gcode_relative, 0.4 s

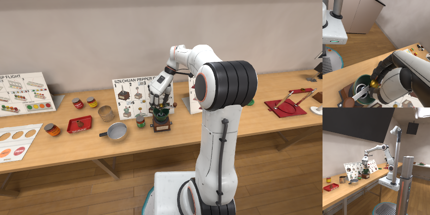R 523 147 1016, -1 -1 -100, -63 78 0, 22, tips 21 44 177, 33 87 178, 9 87 179, -14 57 94, -30 55 84. Base. Head -1 48. Camera 20 155 1550, 67 -1 -74, -2 -100 0

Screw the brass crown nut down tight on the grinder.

G91 G1 X0.6 Y-0.5 Z-0.2 A-0.1 B0.1 C-21.0 S3.5
M100 (thumb) 0.9 16.6 -4.1
M100 (index) -0.8 -4.6 -1.6
M100 (middle) 0.0 -7.6 -3.0
M100 (ring) 0.1 -0.1 -3.1
M100 (little) 0.4 0.9 -3.6
